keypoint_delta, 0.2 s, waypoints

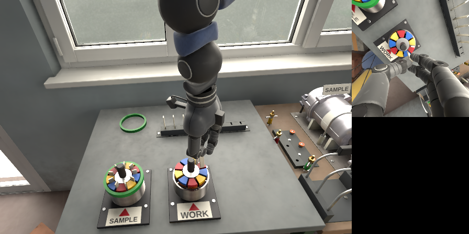R 58 412 371, 8 99 13, 53 -15 83, 0, tips 0 -6 174, 15 7 177, -15 3 175. Base. Camera 593, -2 63 77, 100 4 0

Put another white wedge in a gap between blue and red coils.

R499501499499500499504498506t500517491i500482491m500488494 B500500500
